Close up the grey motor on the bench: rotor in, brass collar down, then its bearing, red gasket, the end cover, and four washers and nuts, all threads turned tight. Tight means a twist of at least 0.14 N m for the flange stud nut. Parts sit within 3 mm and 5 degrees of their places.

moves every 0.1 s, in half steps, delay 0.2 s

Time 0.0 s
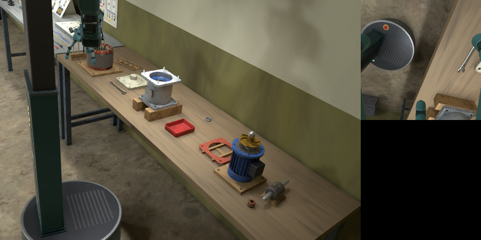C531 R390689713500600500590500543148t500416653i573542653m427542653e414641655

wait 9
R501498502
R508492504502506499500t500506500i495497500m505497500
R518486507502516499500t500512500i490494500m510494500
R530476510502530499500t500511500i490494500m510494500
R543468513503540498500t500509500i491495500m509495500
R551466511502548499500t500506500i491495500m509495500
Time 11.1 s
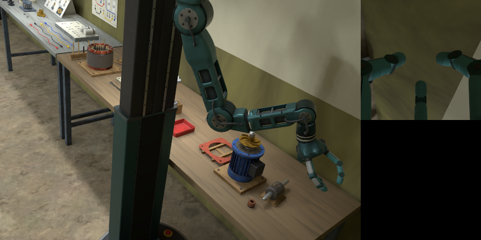C531 R640670466550560438510424435050t500467653i529517652m471517652e554643510

R518526517480448513500
R516526521481448512500
R512528526483446513500
R510528530483446513500
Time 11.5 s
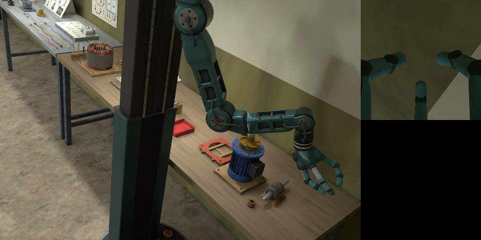C531 R645675469566557451540418458050t500467653i529517652m471517652e553644510

R507530535484446512500
R505530536484446512500
R502528539483446511500
R499528541485446509500
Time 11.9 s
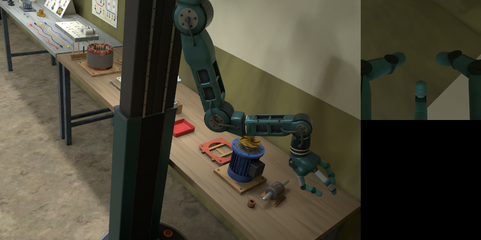C531 R647682476576559473559420489050t500467653i529517652m471517652e552644510

R494530545486446511500
R493528546486446511500
R488528547485446509500
R485528547483446508500
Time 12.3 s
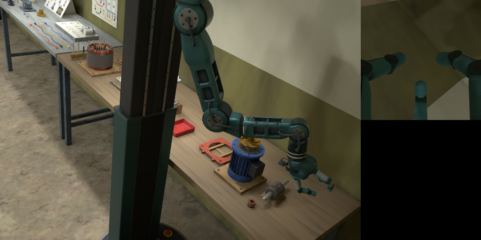C531 R646688486577564498562425523050t500467653i529517652m471517652e550645511

R483528546483444508500
R481526545485444509500
R477526543486446508500
R473526541485446507500
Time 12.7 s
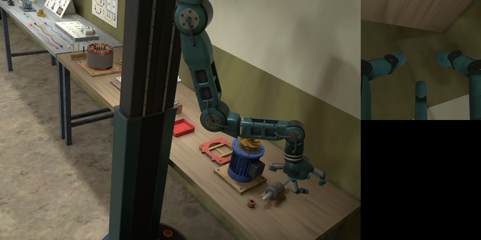C531 R643694497569569520550434555050t500467653i529517652m471517652e548646513

R472524539484446505500
R474522538482446506500
R471524535482446506500
R469524532482446503500
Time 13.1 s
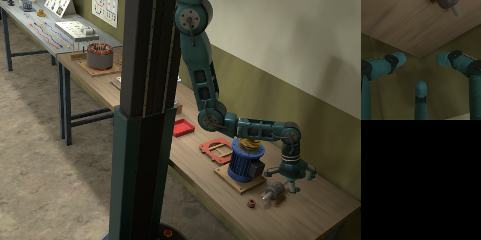C531 R637700506554576537526444579050t500467653i529517652m471517652e546647514

R469522529482446503500
R470520526481446505500
R470520523480446503500
R472520519480446503500
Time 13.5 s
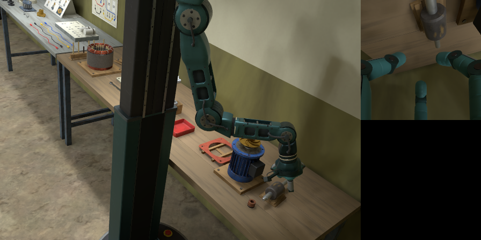C531 R630705513534583544492456590050t500467653i529517652m471517652e544648516

R475518517478446501500
R475518514479446499500
R476516511479448499500
R479514509477448500500
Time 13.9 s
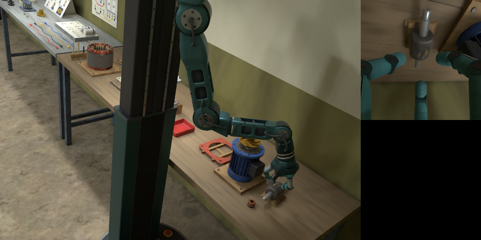C531 R624709516517590541461468586050t500467653i529517652m471517652e542649518

R485514507476448498500
R485514504475450497500
R488514501475450497500
R493512500474450495500
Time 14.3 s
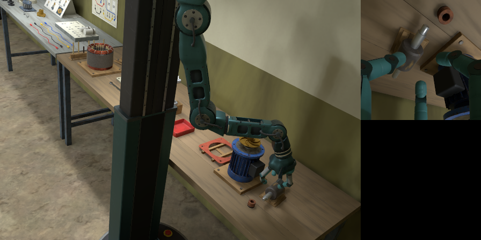C531 R619713518503596527426484566050t500467653i529517652m471517652e539649520

R496514501474454495500
R499516498476460495500
R499516496483470498500
R499514496489482499500
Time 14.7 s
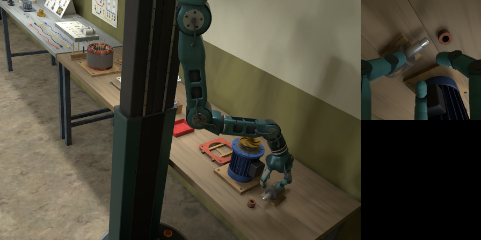C531 R617716518500600507407497537050t500467653i529517652m471517652e536650521

R499508498
hold
R500500500500500500500
hold
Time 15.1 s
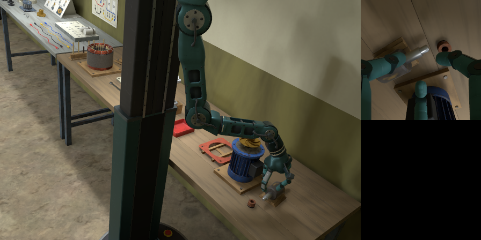C531 R617718517500600500404500526050t500467653i529517652m471517652e535650521

R500502500
R500510500
R499524498
R499544498
R499560498
R500562500
